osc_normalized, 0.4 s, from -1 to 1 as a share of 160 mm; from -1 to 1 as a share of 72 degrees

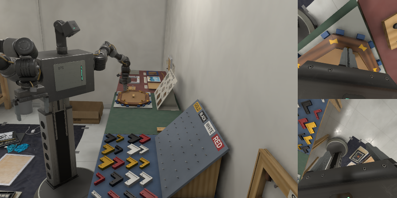R 449 -373 1172, 0 0 -100, 0 -100 0, 110. L -164 743 858, 0 0 -100, 2 100 0, 3. Base. Camera 1447 -756 1643, -61 70 -37, 74 67 5

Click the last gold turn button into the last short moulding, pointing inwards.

[0.000, 0.000, 0.000, 0.000, 0.000, 0.000, -1.00, 0.002, 0.000, -0.036, 0.000, 0.000, 0.000, 1.00, 0.000, 0.000, 0.000]
